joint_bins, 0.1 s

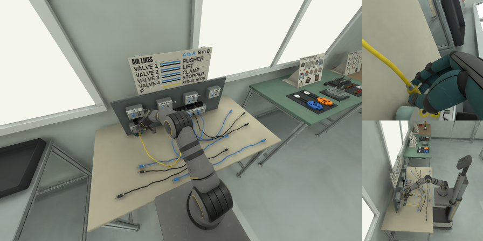R joints -3 54 11 74 46 36 -122, 605 189 88, 35 -1 -94, 2 100 0, 9, tips 13 28 104, 21 49 106, 6 49 105. Torso joints 586. Base. Camera 14 127 759, 64 -28 -72, -40 -92 0

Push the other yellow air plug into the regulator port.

127 131 127 123 127 129 131 0 128 128 128 128 128 128 128 128 128 128 128 128 128
